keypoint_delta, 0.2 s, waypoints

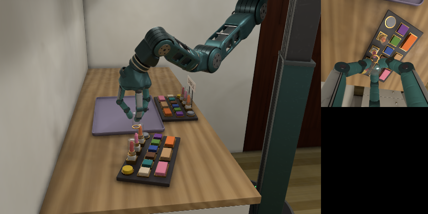R -72 361 823, 0 100 1, 98 0 -21, 17, tips 0 -16 152, 15 9 152, -15 8 151. Base. Camera 510, 1 37 93, 100 -2 0

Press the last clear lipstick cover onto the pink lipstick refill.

R500509496506501496498500499t500526484i468481475m532482475 B500500500
